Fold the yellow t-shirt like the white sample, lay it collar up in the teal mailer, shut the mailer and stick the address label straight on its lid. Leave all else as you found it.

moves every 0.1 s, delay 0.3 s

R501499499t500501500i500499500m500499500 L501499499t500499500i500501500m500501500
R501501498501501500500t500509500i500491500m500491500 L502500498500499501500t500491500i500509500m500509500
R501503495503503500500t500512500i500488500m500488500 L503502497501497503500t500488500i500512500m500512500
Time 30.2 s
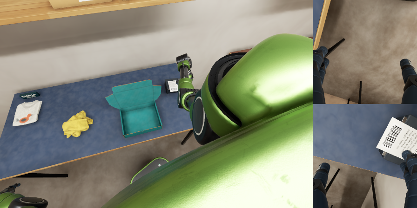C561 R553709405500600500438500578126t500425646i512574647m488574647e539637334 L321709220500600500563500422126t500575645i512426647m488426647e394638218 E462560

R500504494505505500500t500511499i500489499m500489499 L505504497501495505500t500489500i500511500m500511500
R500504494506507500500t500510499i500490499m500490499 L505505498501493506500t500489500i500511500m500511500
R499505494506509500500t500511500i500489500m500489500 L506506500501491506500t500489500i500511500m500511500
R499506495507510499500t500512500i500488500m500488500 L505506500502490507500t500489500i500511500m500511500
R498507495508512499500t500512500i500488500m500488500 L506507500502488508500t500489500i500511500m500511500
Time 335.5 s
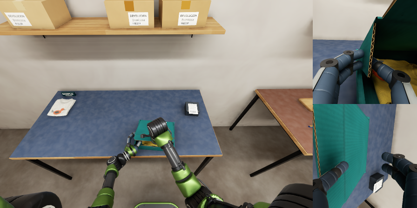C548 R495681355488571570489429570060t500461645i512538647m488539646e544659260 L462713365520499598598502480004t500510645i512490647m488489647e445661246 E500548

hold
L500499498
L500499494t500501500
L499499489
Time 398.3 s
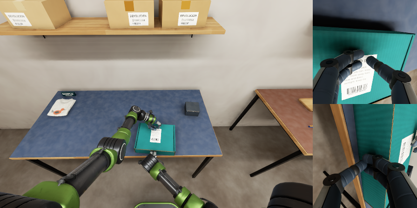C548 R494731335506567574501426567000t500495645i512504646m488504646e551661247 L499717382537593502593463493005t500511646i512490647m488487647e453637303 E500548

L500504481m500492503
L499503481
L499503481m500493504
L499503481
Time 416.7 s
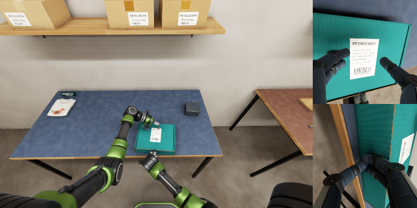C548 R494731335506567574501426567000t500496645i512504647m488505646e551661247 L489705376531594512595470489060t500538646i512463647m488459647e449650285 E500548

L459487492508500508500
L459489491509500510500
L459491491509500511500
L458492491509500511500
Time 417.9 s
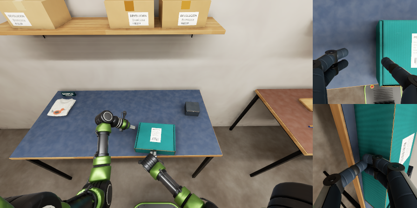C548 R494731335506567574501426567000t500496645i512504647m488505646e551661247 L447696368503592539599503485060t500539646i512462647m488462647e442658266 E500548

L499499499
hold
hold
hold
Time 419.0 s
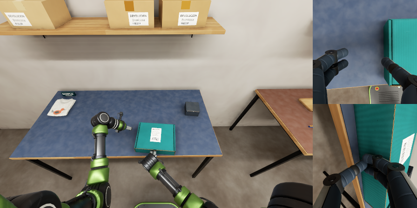C548 R494731336506567574501426567000t500496645i512504647m488505646e551661247 L442696368500591541599507485060t500539646i512462647m488462647e441658264 E500548

R500499511
R500499511
R500500511
R500500511
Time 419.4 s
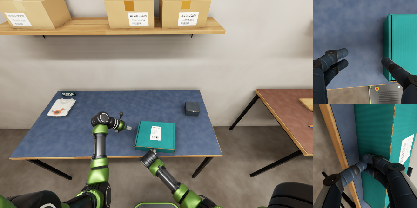C548 R493731340506567574501426567000t500495645i512504647m488505646e549661250 L442696367500591541599507485060t500539646i512462647m488462647e441658264 E500548

R500500510
R500499508
R499499507
R500499505
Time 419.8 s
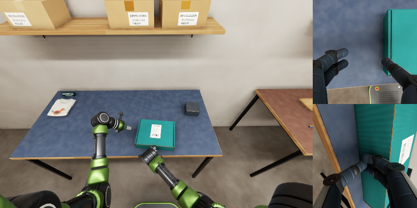C548 R493731344506567574501426567000t500495645i512504647m488505646e547660252 L442696367500591541599507485060t500539646i512462647m488462647e441658264 E500548

hold
hold
hold
hold
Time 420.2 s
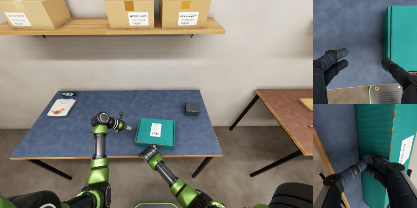C548 R493731347506567574501426567000t500495645i512504647m488505646e545660254 L442696367500591541599507485060t500539646i512462647m488462647e441658264 E500548

hold
hold
hold
R501499499
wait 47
R500499498
R500498492
R501496485
R505489479501500500500
R510480477503500500500i500498499m500499500
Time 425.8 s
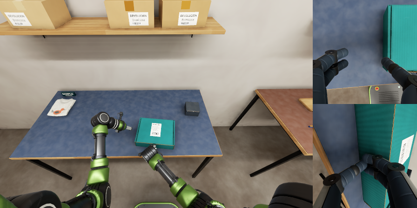C548 R493731347506567574501426567000t500496645i512504647m488505646e545660254 L442696367500591541599507485060t500539646i512462647m488462647e441658264 E500548

R519473480504500500500t500493501i500507501m500507501
R527469484504500500500t500477502i500521501m500522502
R533468489504500500500t500473501i500530500m500531500
R537469492505500499500t500474499i500527499m500526499
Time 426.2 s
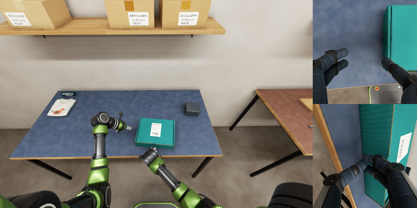C548 R494728341506566575501425566000t500496645i512504647m488505646e550661249 L442696367500591541599506485060t500539646i512462647m488462647e441658264 E500548

R540472495506500499500t500484499m500515499
R542476497506501499500
R543479500506501499500
R544481502506501499500
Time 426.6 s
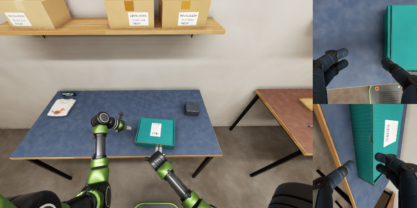C548 R505717337506562578501422562044t500469646i512530647m488532647e558661239 L442696368500591541599507485060t500539646i512462647m488462647e441658264 E500548

R545482503506500499500
R546483503505500499500
R546484504505500500500
R546485504504501500500
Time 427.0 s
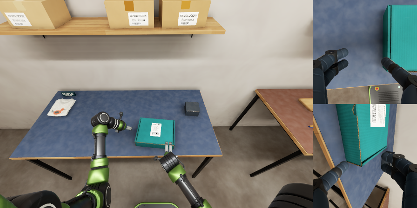C548 R520709337506557582501418557059t500461646i512538646m488538647e564660230 L442696368500591541599507485060t500539646i512462647m488462647e441658264 E500548

R546485505504501499500
R545486504504500499500
R542486505504500499500
R538488504
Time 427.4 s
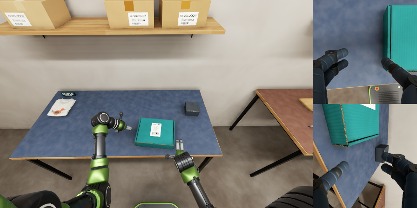C548 R536703339506552585501415552059t500461646i512538646m488538647e564658220 L442696368500591541599507485060t500539646i512462647m488462647e441658264 E500548

R531490503503501500500
R524493502
R515495501
R507497500501500499500
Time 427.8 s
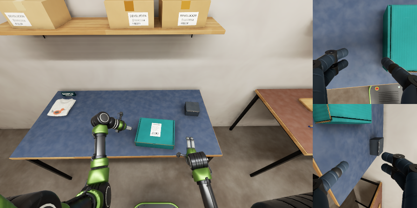C548 R551698342506549587500413549059t500461646i512538646m488538647e559657216 L442696368500591541599507485060t500539646i512462647m488462647e441658264 E500548

hold
hold
hold
hold
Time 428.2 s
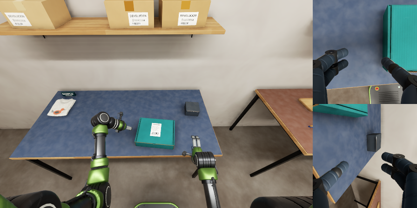C548 R558696342507547588500412547059t500461646i512538646m488538647e556657215 L442696368500591541599507485060t500539646i512462647m488462647e441658264 E500548

hold
hold
hold
hold
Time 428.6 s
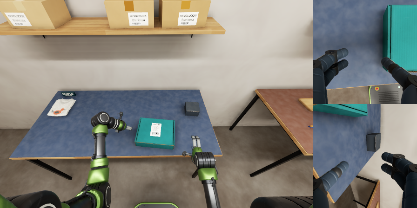C548 R558696342507547588500412547059t500461646i512538646m488538647e556657215 L442696368500591541599507485060t500539646i512462647m488462647e441658264 E500548

hold
hold
hold
hold
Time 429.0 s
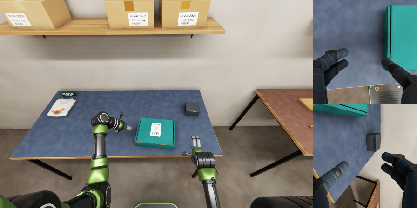C548 R558696342507547588500412547059t500461646i512538646m488538647e556657215 L442696368500591541599507485060t500539646i512462647m488462647e441658264 E500548

done
